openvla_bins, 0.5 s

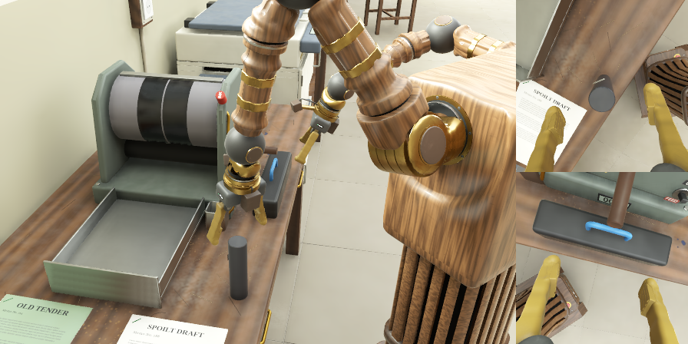R 126 -65 1357, -42 73 53, 19 -50 84, 100. L -41 112 993, -9 77 63, 83 -29 47, 100. Camera 793, 0 -86 -51

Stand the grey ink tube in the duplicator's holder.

129 128 127 128 128 128 255 128 129 127 128 128 128 255
